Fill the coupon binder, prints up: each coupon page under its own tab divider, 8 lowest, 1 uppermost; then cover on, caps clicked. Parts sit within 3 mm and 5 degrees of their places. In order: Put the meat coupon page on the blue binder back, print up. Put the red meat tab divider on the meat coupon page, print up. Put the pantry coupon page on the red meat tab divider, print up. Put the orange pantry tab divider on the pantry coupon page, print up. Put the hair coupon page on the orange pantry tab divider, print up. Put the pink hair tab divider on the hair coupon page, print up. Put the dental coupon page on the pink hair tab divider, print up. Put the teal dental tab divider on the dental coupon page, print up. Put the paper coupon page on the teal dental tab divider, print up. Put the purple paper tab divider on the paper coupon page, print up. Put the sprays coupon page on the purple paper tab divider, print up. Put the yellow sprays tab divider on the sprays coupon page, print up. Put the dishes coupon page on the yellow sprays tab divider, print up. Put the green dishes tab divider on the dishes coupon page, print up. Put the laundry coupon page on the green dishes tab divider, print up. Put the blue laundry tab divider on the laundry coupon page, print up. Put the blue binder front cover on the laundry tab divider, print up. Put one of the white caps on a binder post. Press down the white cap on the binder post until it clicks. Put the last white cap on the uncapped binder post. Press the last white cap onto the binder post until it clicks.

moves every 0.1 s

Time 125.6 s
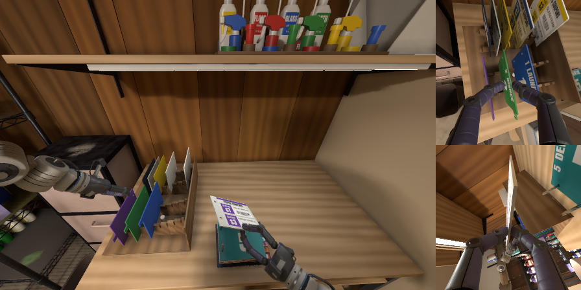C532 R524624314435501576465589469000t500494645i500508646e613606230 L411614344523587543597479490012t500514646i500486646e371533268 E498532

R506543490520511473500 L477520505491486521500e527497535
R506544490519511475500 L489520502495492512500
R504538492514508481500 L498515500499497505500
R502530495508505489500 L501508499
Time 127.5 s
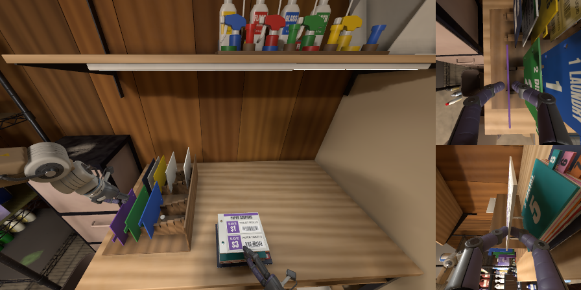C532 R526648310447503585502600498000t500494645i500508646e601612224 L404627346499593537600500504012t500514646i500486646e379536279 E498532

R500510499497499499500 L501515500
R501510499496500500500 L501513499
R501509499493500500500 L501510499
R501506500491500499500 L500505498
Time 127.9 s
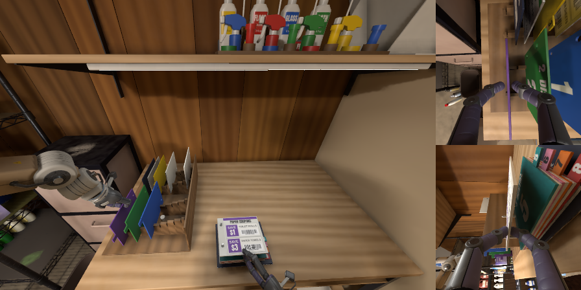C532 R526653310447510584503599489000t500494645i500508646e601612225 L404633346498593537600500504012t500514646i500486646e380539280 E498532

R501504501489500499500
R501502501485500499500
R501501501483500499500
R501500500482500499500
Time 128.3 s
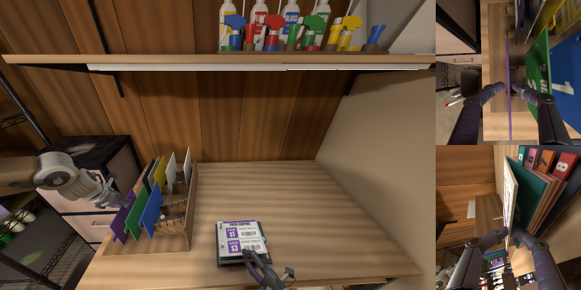C532 R526655311447530580504595468000t500494645i500508646e605611226 L404633346498593537600500504012t500514646i500486646e379539280 E498532

R501500499482500499500
R501499499488500499500
Rt500524485
hold
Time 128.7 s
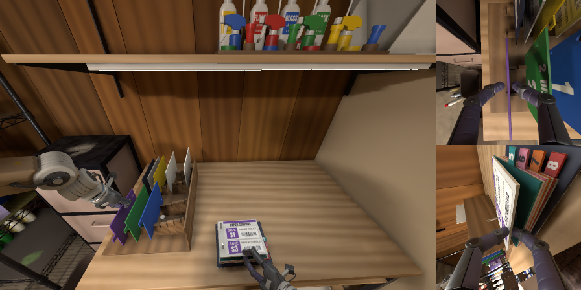C532 R527655310448541575505589455000t500495644i500508646e608609228 L404633345498593537600500504012t500514646i500486646e379539280 E498532

hold
Rt500512494i500478488 Lt500495500i500505500
R500499500t500501500i500499500
Rt500498500i500502500 Lt500495500
Rt500496500i500503500 Lt500494500i500505500
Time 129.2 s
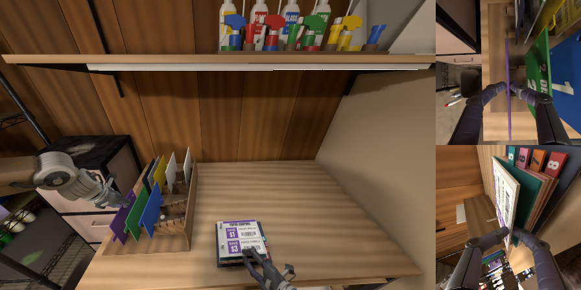C532 R526656311448541575505589455000t500494645i500510647e608609229 L404633345498593537600500504004t500510646i500489647e379539280 E498532

Rt500488500i500509499 Li500505500
Rt500486501i500510499 Lt500495498i500507497
Rt500490501i500508500 L501499499t500485491i500523487
Ri500504500 Lt500476484i500536475
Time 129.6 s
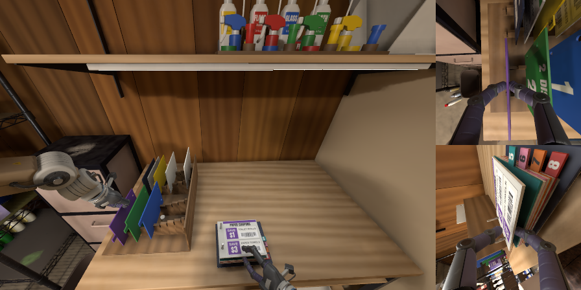C532 R526656311448541575505589455020t500482645i500517646e608609229 L404633346498593537600500504000t500508647i500491647e379539280 E498532

Ri500503501 Lt500473482i500539472
R501499500i500503501
R509497491i500504501
R524495476
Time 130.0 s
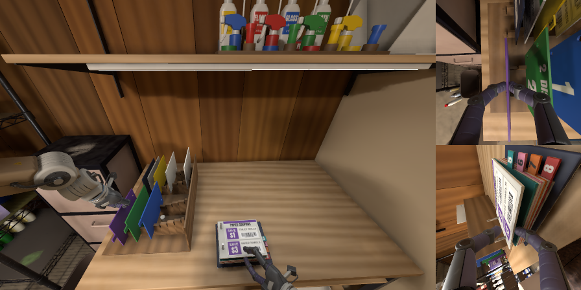C532 R529655308448541575505589454025t500480646i500520647e609608228 L404633345498593537600500504000t500506645i500492646e380539280 E498532

R527487476496498506500 L501492499
R514475494488495516500i500499500 L501480498
R504467509481493524500 L501467500
R501464515477492527500 L501455500
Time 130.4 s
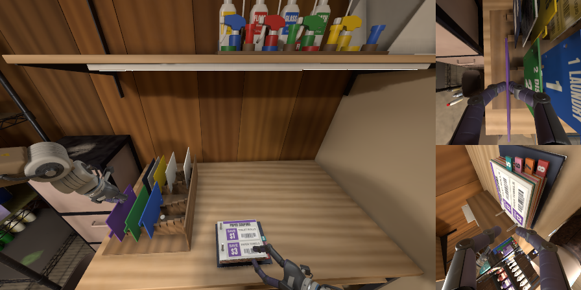C532 R534645306433540562488577437025t500480646i500520647e623598231 L404623346498593537600500504000t500506645i500492646e379536279 E498532

R500463515476491528500 L501447499501501498500
R500463514476491528500 L501444497503502495500
R500463513476491528500 L502443497506506490500
R500463514476491528500 L503442497510510483500
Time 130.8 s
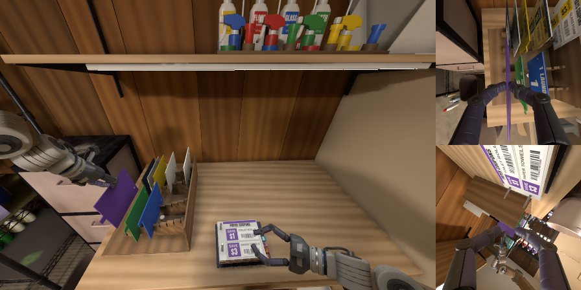C532 R533629312412526541472541413024t500480646i500520647e630589243 L405599345511589544599489497000t500506645i500492646e373528270 E498532

R499462515476491528500 L506442496513513477500
R498463514476492528500 L511446495515514475500
R499463515476492528500 L524459493517515474500
R499464515477492528500 L540478490517515473500
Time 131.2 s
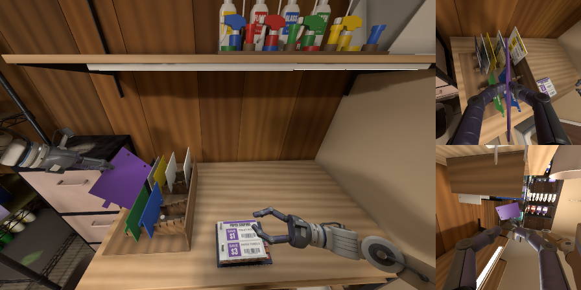C532 R533615318404502527473502404024t500480646i500520647e627591251 L412581344546571554589462475000t500506645i500492646e364533253 E498532

R499464514477492528500 L551494487516515473500
R499464513476491529500 L557503485516515474500
R493464513478492527500 L558507485516514475500
R483464513481494523500 L558508485516513475500e504518518
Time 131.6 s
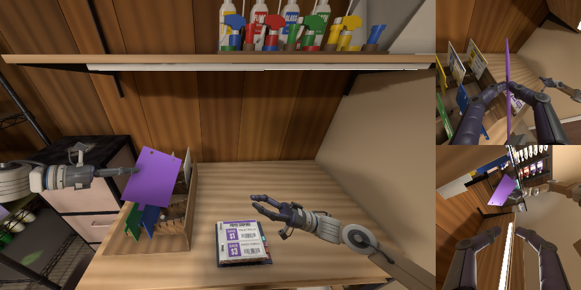C532 R530597325408467520496458409024t500480646i500520647e618598256 L439580338580530552559441444000t500506645i500492646e361544248 E498532

R478470511487496516500 L558509485516513474500
R479480507494498507500 L557509486515513475500
R485489503 L559511486515513475500
R494495500 L559510486515513475500
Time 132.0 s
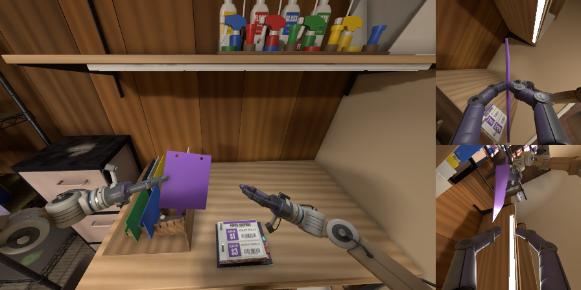C532 R523590328411460520503450413024t500480646i500520647e610603259 L460583333592495540529440425000t500506645i500492646e368556264 E498532

L553508487513512478500
L539506490510508484500t500475484i500539472
R501499498500500501500 L524503493506504490500
L510501495
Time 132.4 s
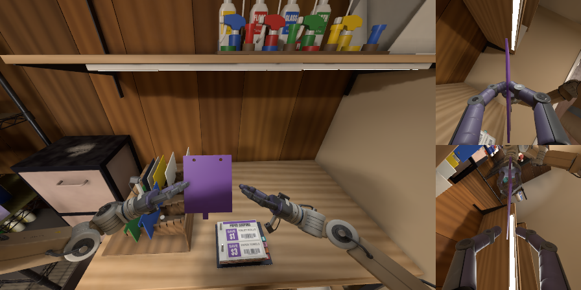C532 R522590327411459520504450414024t500480646i500520647e609603259 L477585329591467524504449414000t500506645i500492646e382574275 E498532

hold
L500499499500500500500
hold
L501499499
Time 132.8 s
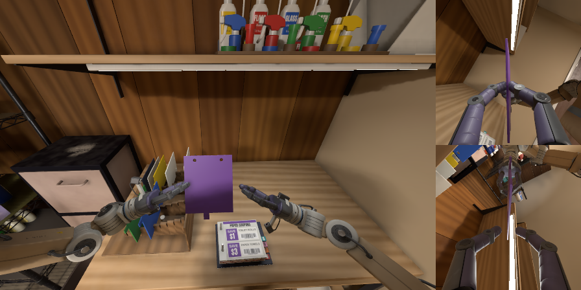C532 R523590328411459520504450414024t500480646i500520647e609603259 L477585329591466524504449414000t500506645i500492646e383575276 E498532

R497498499500501499500t500504500i500495500
R492497498500502499500
R486494499i500495500
R481491501t500504501i500495500
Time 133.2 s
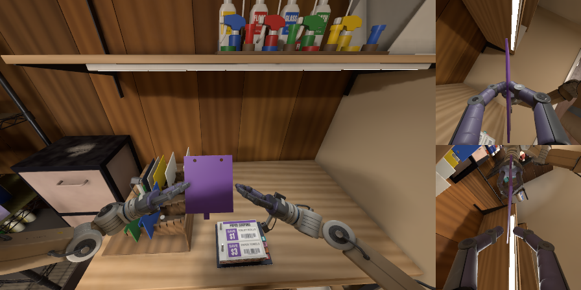C532 R518588328411460522502450414016t500483646i500515647e607604259 L477585329591467525504449414000t500506645i500492646e383575276 E498532

R481491503t500504501i500495500
R486493502t500504500i500495500
R492494501t500506500i500495500
Rt500506500i500495500
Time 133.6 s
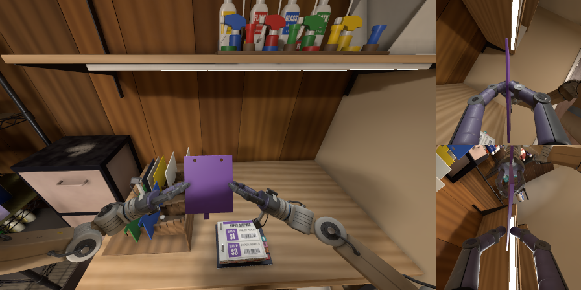C532 R513586329411460522502450414007t500488646i500511647e604605261 L478585329591467525504449414000t500506645i500492646e383575275 E498532

R500498499t500505500i500495500
Ri500497500
Rt500510495i500484492
Rt500521488i500470481
Rt500528481i500460470
Rt500527482i500462471 Lt500487493i500522488
Rt500527483i500461472 Lt500499500i500501500
Lt500502500i500498500
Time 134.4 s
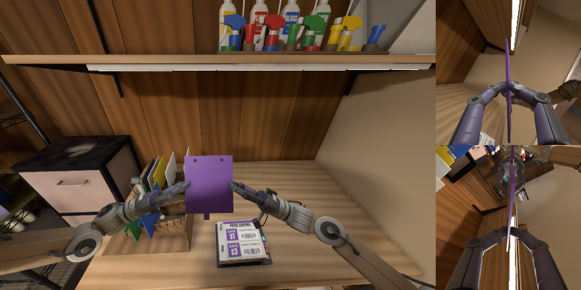C532 R513586329411460522502450414000t500493645i500507646e603605262 L478585329591467525504449414000t500507645i500492646e383575276 E498532

Lt500504500i500496500
Lt500504499i500497499
hold
Li500498500
